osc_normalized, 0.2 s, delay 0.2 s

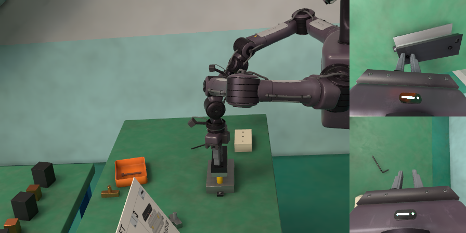R 627 -250 158, 58 -3 -81, 34 -90 28, 26. L 480 171 113, 0 0 -100, -5 -100 0, 15. Base. Camera -62 1782 1053, 36 -84 -41, -93 -35 -9

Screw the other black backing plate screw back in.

[0.000, 0.000, 0.000, 0.000, 0.000, 0.000, 0.53, 0.000, 0.000, 0.000, 0.006, -0.003, 0.669, 0.73, 0.000, 0.000, 0.000]
